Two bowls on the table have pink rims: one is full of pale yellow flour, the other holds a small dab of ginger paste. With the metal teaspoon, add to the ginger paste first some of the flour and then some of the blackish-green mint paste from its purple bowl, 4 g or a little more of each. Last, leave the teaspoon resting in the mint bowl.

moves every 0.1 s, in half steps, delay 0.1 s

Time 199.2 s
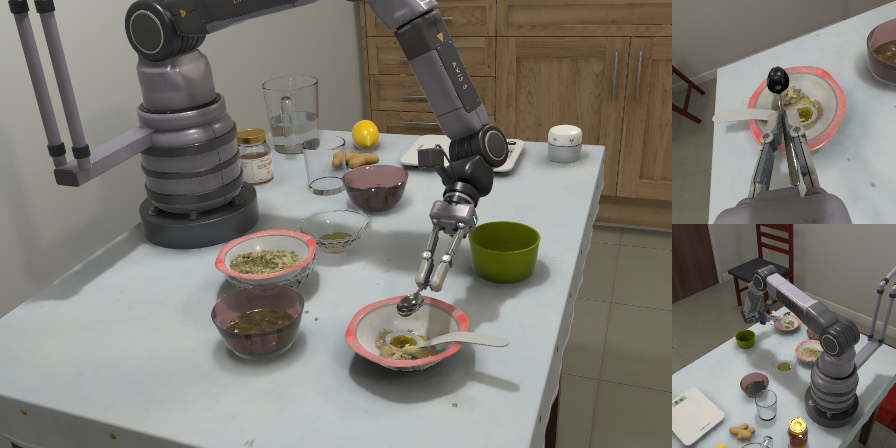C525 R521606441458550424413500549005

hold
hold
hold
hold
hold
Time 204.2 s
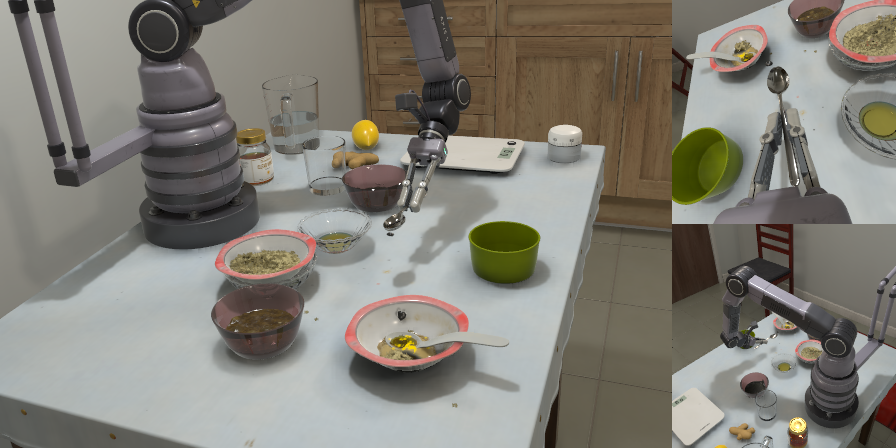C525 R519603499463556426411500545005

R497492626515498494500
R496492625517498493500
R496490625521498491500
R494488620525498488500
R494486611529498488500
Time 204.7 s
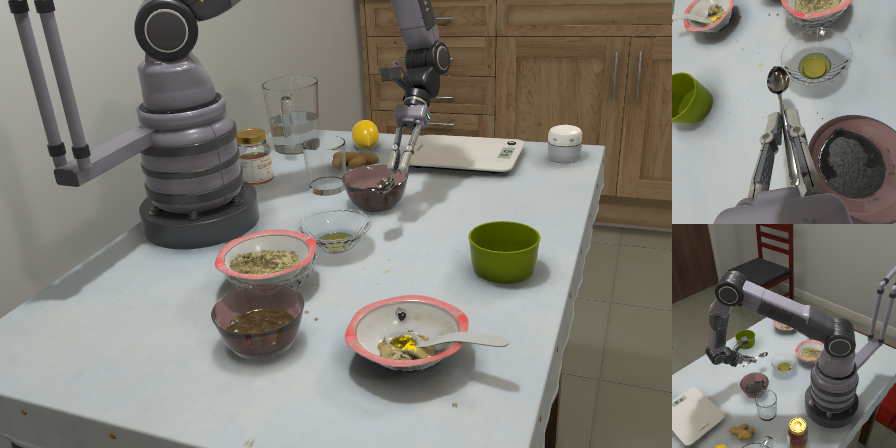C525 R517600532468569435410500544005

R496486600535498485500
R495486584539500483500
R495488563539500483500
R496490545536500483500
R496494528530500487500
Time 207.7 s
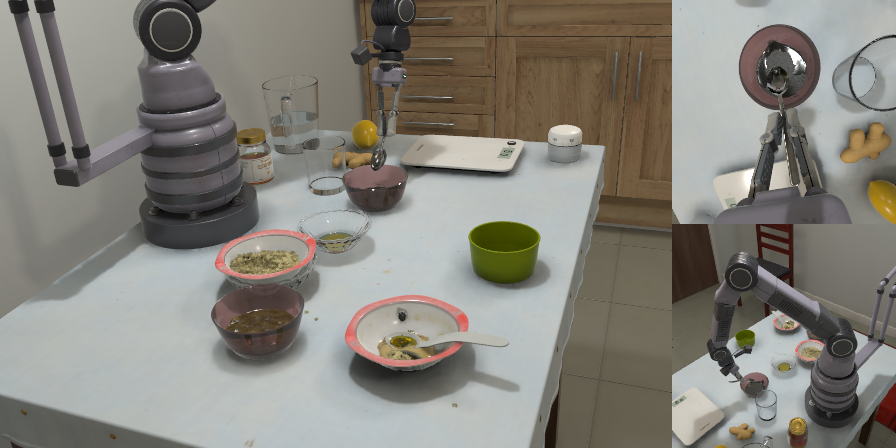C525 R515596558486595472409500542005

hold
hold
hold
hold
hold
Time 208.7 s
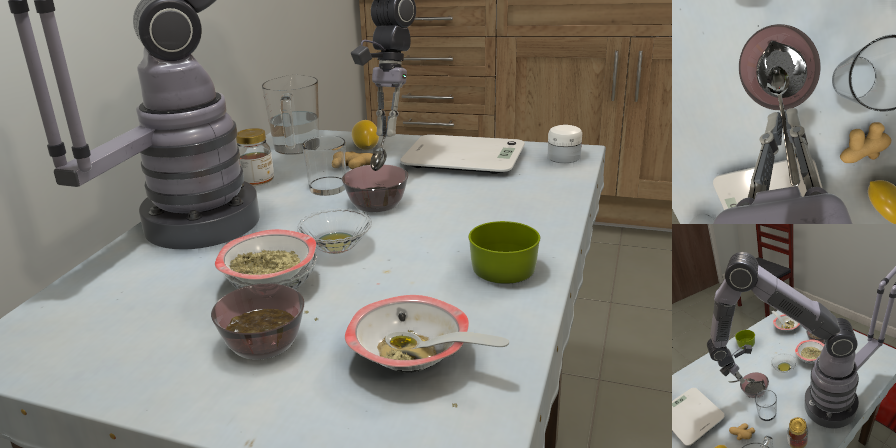C525 R515596558486595472409500542005

hold
hold
hold
hold
hold
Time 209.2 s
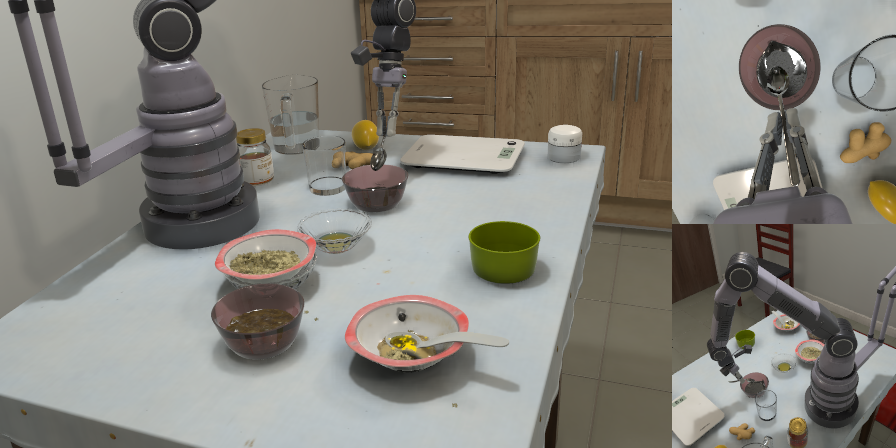C525 R515596558486595472409500542005

hold
hold
hold
hold
hold
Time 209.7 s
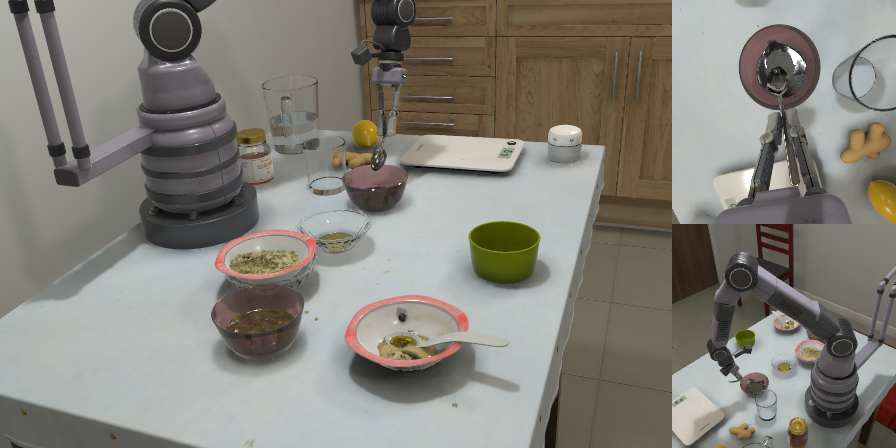C525 R515596558486595472409500542005

hold
hold
hold
hold
hold
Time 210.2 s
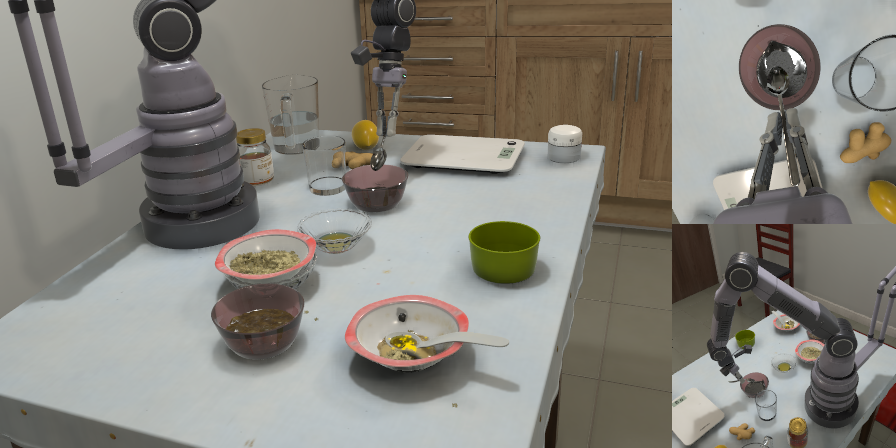C525 R515596558486595472409500542005

hold
hold
hold
hold
hold
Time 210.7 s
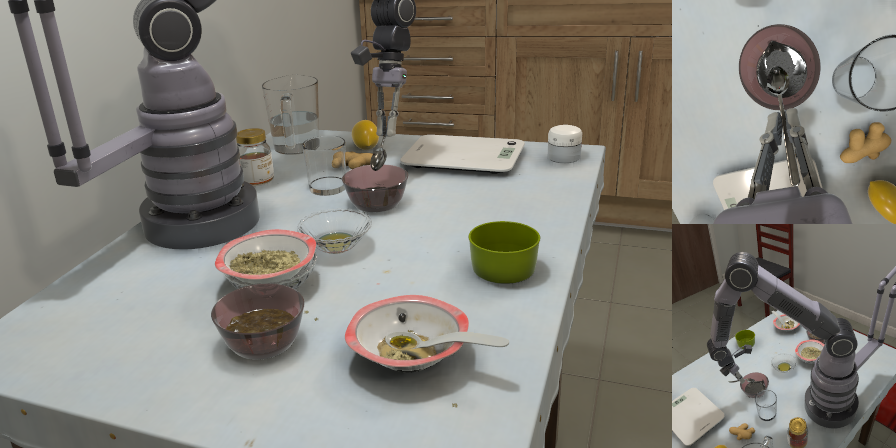C525 R515596558486595472409500542005

hold
hold
hold
hold
hold
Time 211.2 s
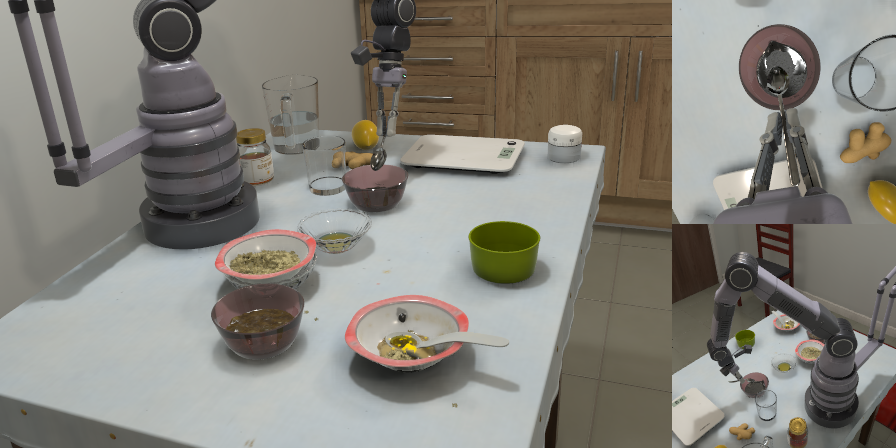C525 R515596558486595472409500542005

hold
hold
hold
hold
hold
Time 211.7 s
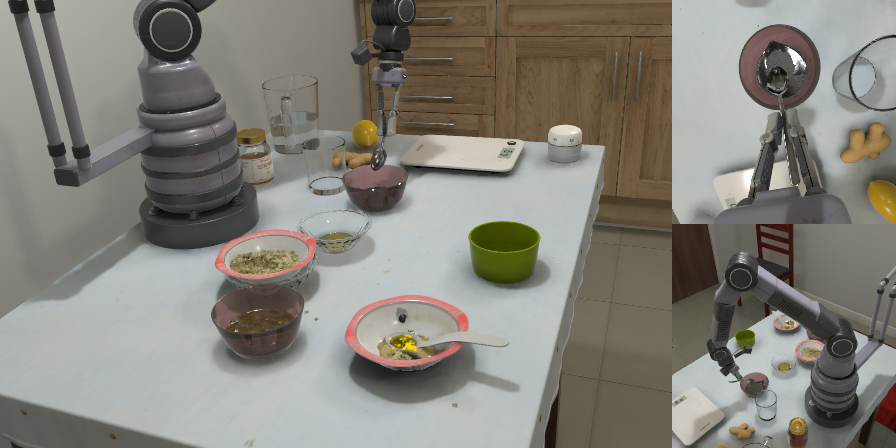C525 R515596558486595472409500542005

hold
hold
hold
hold
hold
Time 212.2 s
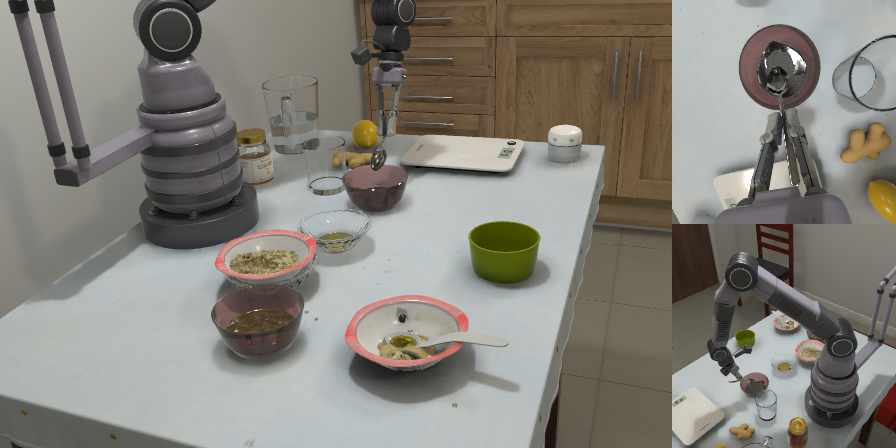C525 R515596558486595472409500542005

hold
hold
hold
hold
hold
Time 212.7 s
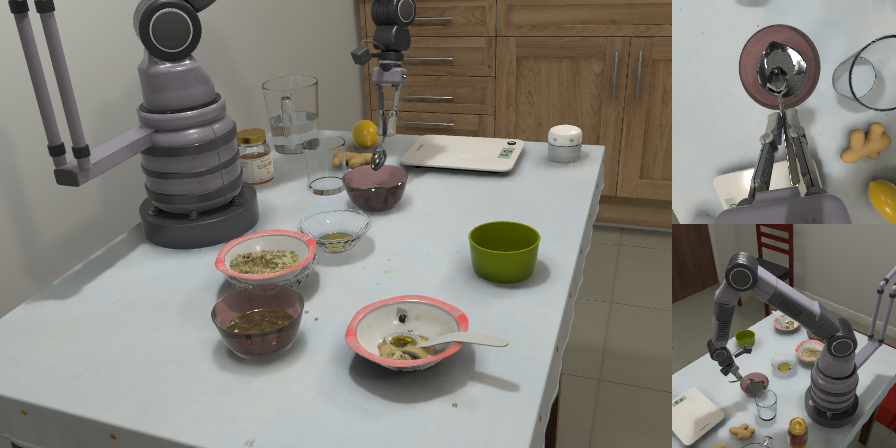C525 R515596558486595472409500542005

hold
hold
hold
hold
hold
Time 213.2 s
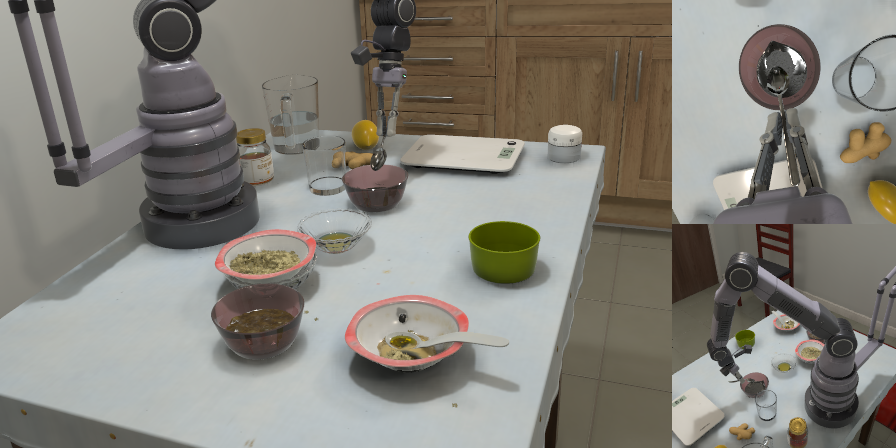C525 R515596558486595472409500542005

hold
hold
hold
hold
hold
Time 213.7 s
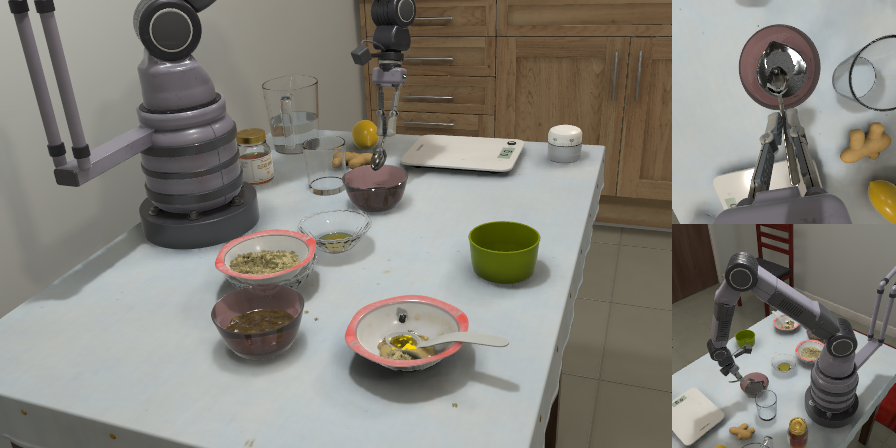C525 R515596558486595472409500542005

hold
hold
hold
hold
hold
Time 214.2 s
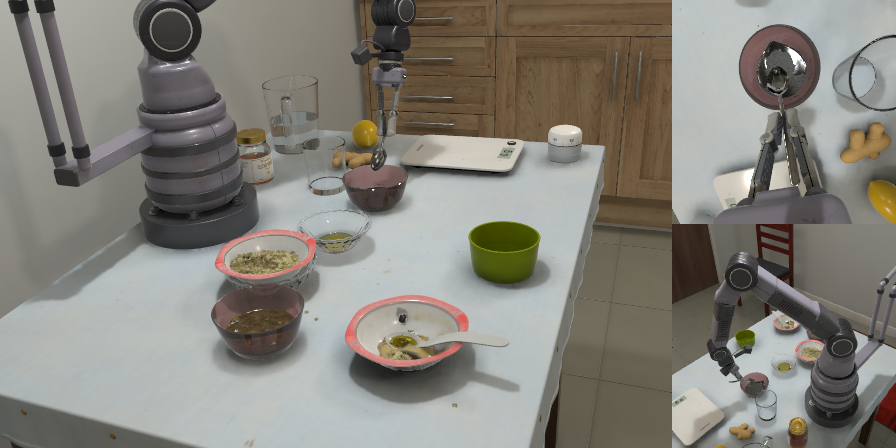C525 R515596558486595472409500542005

hold
hold
hold
hold
hold
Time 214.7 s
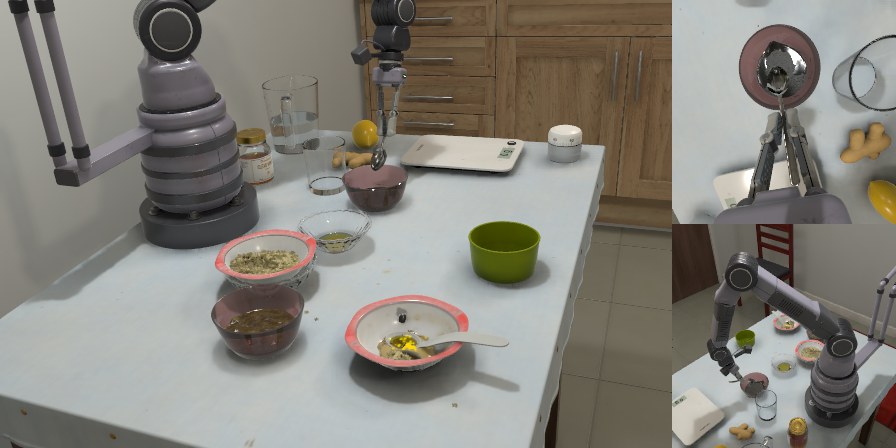C525 R515596558486595472409500542005

hold
hold
hold
hold
hold
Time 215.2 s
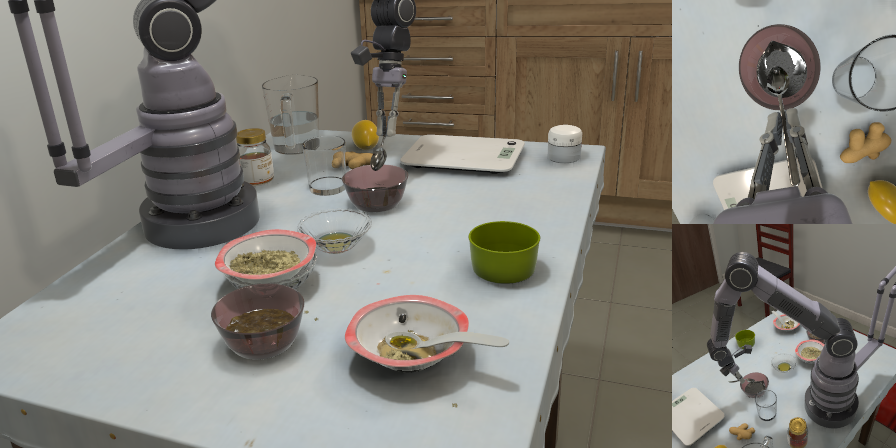C525 R515596558486595472409500542005

hold
hold
hold
hold
hold
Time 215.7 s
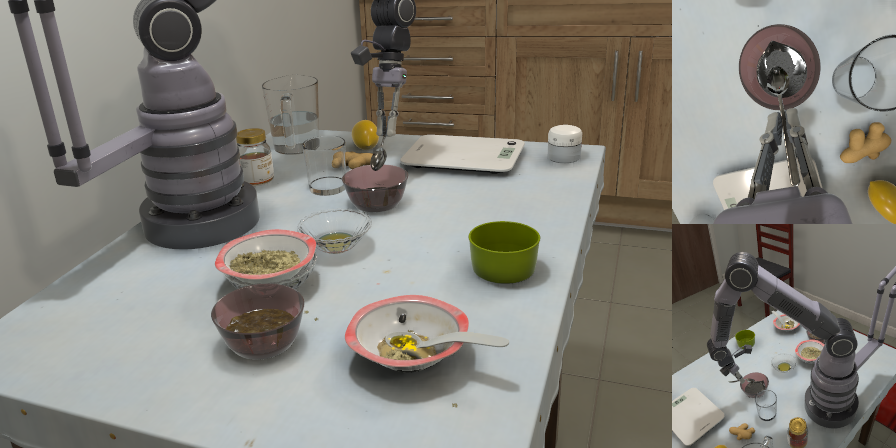C525 R515596558486595472409500542005

hold
hold
hold
hold
hold
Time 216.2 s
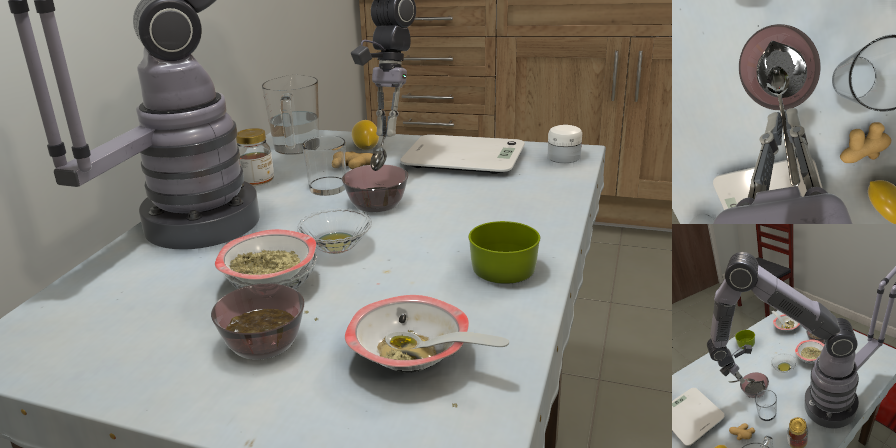C525 R515596558486595472409500542005

hold
hold
hold
hold
hold
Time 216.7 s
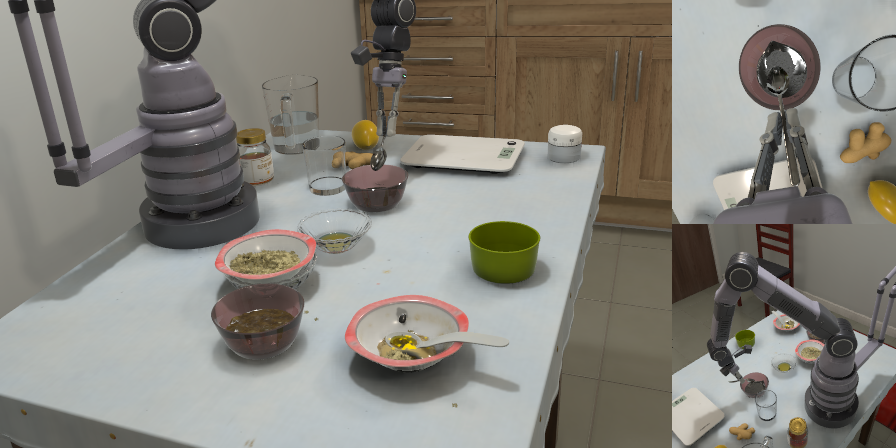C525 R515596558486595472409500542005

hold
hold
hold
R498510495512500495500
R496520491521500491500
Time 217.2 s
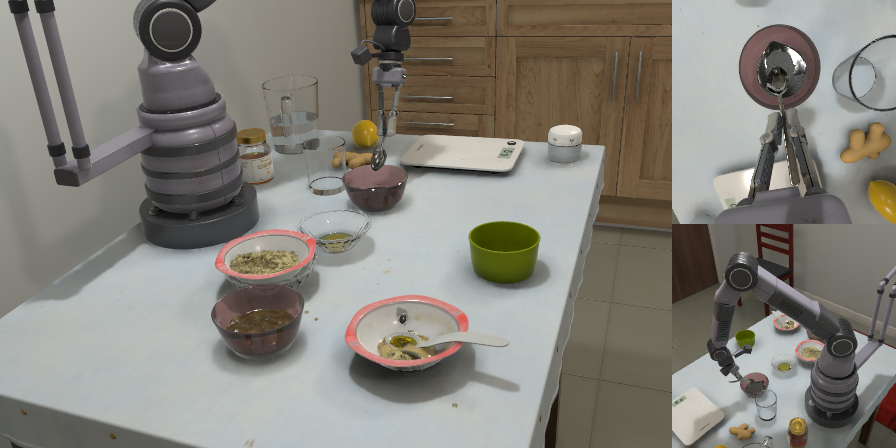C525 R515596558486595472409500542005

R495530493522500489500
R497538494516500491500
R497540494509500496500
R497538494
R497528494497500501500
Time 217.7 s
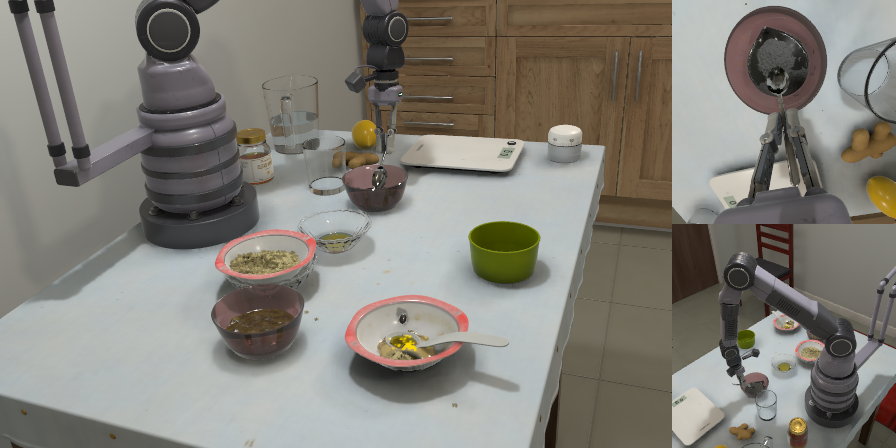C525 R514604556493599487409500543005

R497518494491500504500
R492522482469500515500
R488526473447500526500
R492508482435500531500
R498484499431500531500
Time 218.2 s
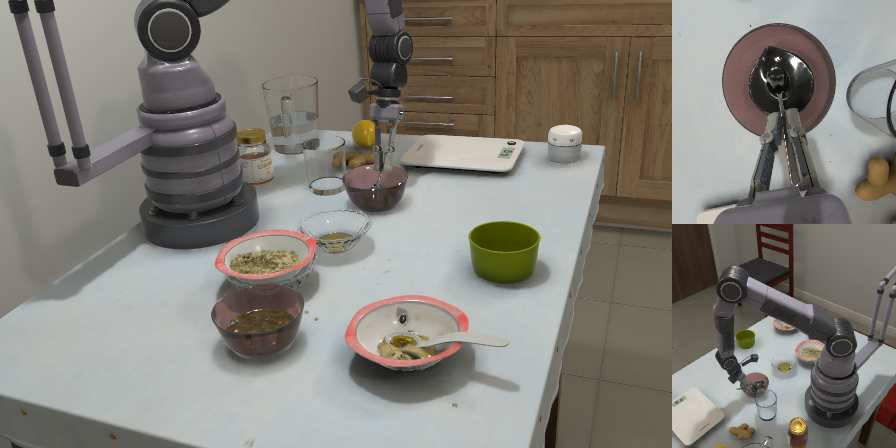C525 R512611552483593466410499543005

R504476514435496528500
R504482518443494526500
R504490502463500518500
R504494480481504510500
R505494457488504505500
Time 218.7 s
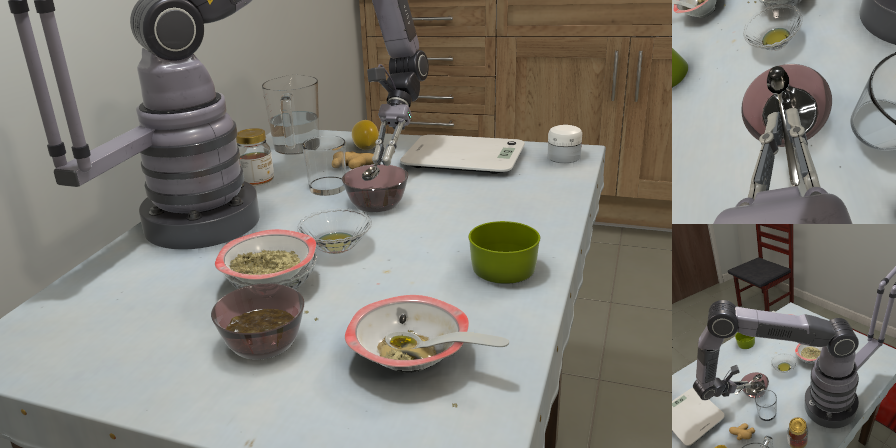C525 R513607553466557425409500541005

R505494441491504504500
R506492419491504504500
R508492402490502506500
R508494393493502505500
R506498389496504503500
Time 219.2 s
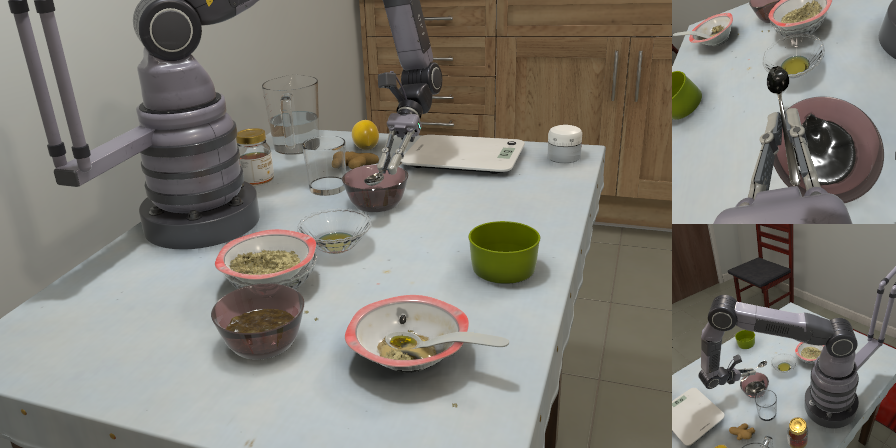C525 R515605535461549422410499544005

R508498386
R509500384498502499500
R508500386500502500500
R508500386500502500500
R508498386500502500500
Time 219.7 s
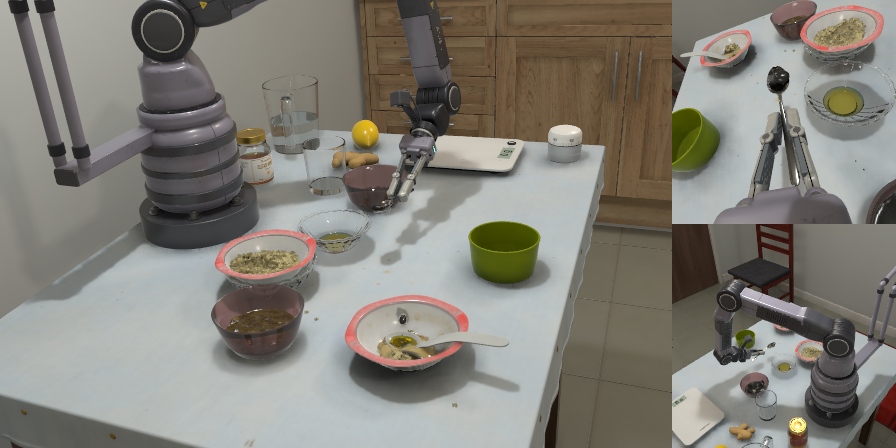C525 R517605501458547422412499547005

R507500387
R509500387
R509500387498502499500
R507498387
R507500392
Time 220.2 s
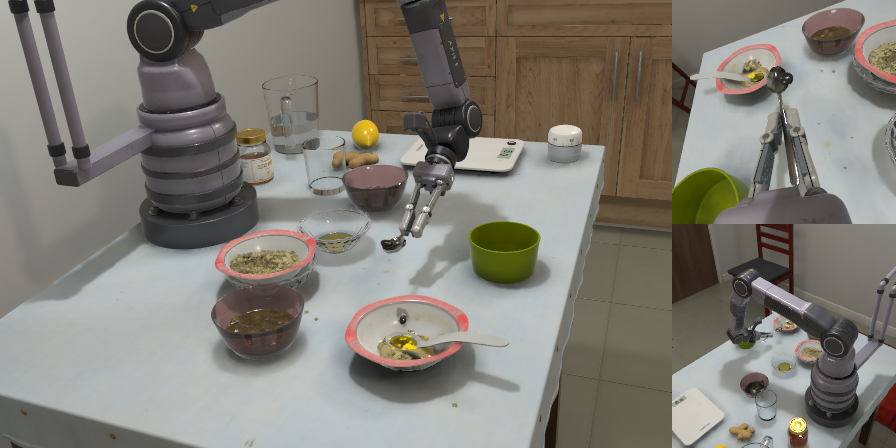C525 R519605474457547423413499549005

R506502396501500498500
R504502404502500496500
R504500422502498496500
R503500440
R502500458501500498500
